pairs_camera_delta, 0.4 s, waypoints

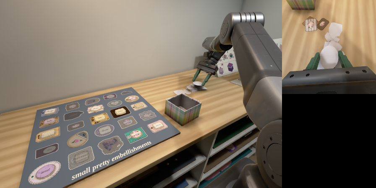R 358 -76 841, -49 86 14, -61 -45 65, 56. Base. Camera 403, -1 -87 -49

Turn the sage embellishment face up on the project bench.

position x=-33 y=-17 z=-14 rotation rx=+7.6 ry=+5.2 rz=-9.9 grip=-2 | base forward=+0 left=+0 turn_left=+0.0
